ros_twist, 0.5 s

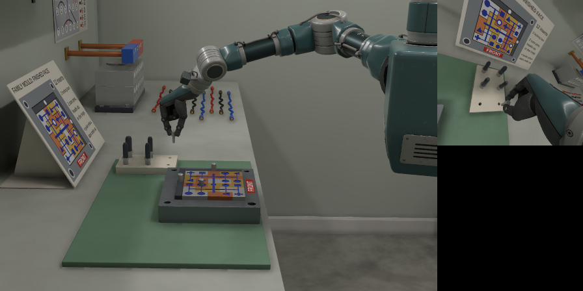R 650 -355 965, 2 0 -100, 98 -22 1, 1, tips 15 34 124, 17 55 126, 7 44 63, -10 42 56, -22 41 51. Base. Camera 162 1100 1382, 23 -93 -29, -97 -25 2

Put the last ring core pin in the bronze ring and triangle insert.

twist: {linear: {x: -0.175, y: 0.145, z: 0.026}, angular: {x: 0.00, y: 0.01, z: 0.46}}
gripper: {position: 0.000}
thumb: {thumb_x: 0.002, thumb_y: -0.001, thumb_z: 0.001}
index: {index_x: 0.000, index_y: 0.000, index_z: 0.000}
middle: {middle_x: 0.000, middle_y: 0.002, middle_z: -0.001}
ring: {ring_x: -0.001, ring_y: 0.002, ring_z: -0.002}
little: {little_x: -0.001, little_y: 0.001, little_z: -0.002}
cmd_vel: {linear: {x: 0.000, y: 0.000}, angular: {z: 0.000}}
